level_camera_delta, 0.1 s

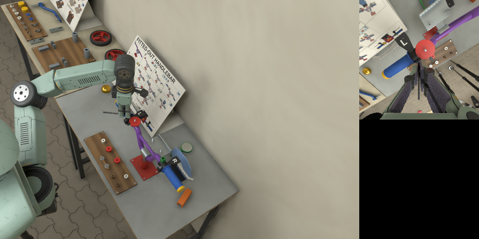R -82 1009 810, 0 100 0, 0 0 -100, 4. Base. Camera 1263, 11 78 62, 99 -14 0

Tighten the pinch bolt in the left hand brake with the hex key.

R501500503500559500496 B500500500
